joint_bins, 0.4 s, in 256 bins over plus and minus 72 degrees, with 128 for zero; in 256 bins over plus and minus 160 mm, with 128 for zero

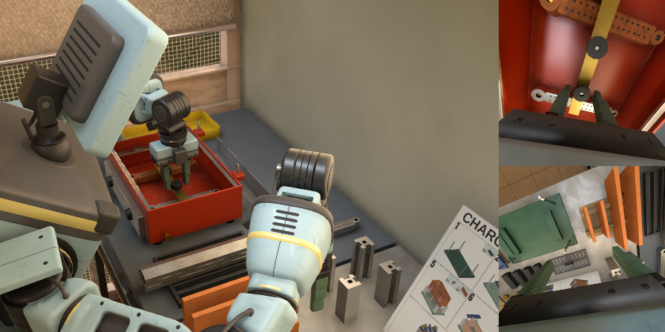R joints 130 57 -71 104 -78 114 -129, 477 -319 242, 0 0 -100, 0 100 0, 110. L joints 123 64 -90 124 92 -91 -21, 427 285 79, 0 0 -100, 99 15 0, 41. Torso joints 344. Base. Camera 107 -1007 943, 32 79 -53, 93 -37 0

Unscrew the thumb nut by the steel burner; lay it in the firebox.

128 128 128 128 128 128 128 255 127 128 129 128 128 128 44 96 128 128 128 128
